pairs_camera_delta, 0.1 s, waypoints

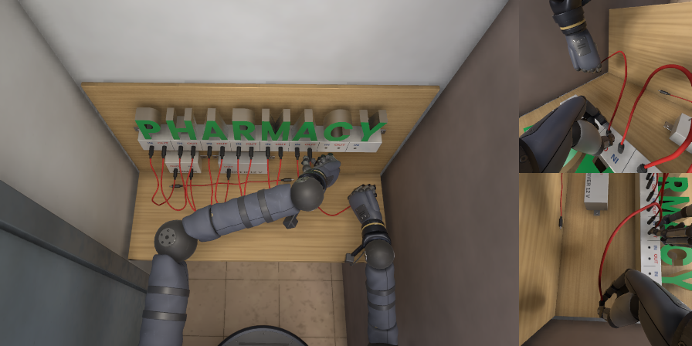R 315 54 1191, 48 -41 77, -67 -74 3, 1, tips 13 36 124, 16 58 125, 7 45 63, -10 43 56, -22 42 51. L 136 -32 1083, -27 -56 78, -88 -19 -44, 2, tips 15 -34 124, 16 -58 126, 6 -43 74, -10 -40 65, -22 -39 59. Base. Camera 1287, 0 -39 -92

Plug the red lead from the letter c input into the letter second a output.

R: position x=+0 y=+1 z=+0 grip=-1 thumb thumb_x=+2 thumb_y=+10 thumb_z=-3 index index_x=+1 index_y=-9 index_z=-3 middle middle_x=+0 middle_y=+0 middle_z=+0 ring ring_x=+0 ring_y=-1 ring_z=+1 little little_x=+0 little_y=+0 little_z=+0 | L: position x=+0 y=+0 z=+0 grip=-2 thumb thumb_x=+0 thumb_y=-4 thumb_z=+0 index index_x=+1 index_y=+4 index_z=+0 middle middle_x=+0 middle_y=+0 middle_z=+1 ring ring_x=+0 ring_y=+0 ring_z=+1 little little_x=+0 little_y=+0 little_z=+0 | base forward=+0 left=+0 turn_left=+0.0
